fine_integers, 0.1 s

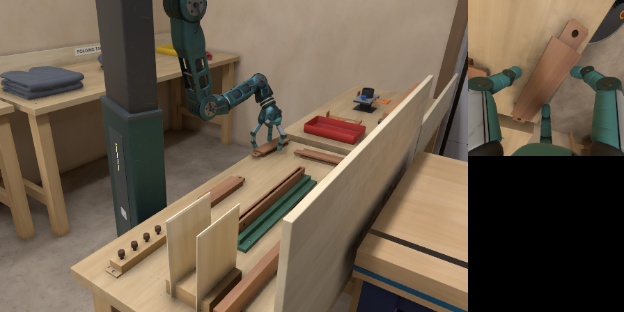R 424 -41 808, 0 -1 -100, -24 97 -1, 92, tips 0 -54 152, 47 27 153, -47 27 152. Base. Camera -536 -1106 1422, 54 73 -43, 81 -58 3
42351,-4141,80830,3762,-31176,112,9154,0,-5401,15240,4685,2705,15255,-4685,2705,15202,0,0,0

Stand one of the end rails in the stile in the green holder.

42374,-4147,80103,3776,-31205,105,9117,0,-5478,15210,4723,2731,15266,-4682,2741,15220,-3,0,1
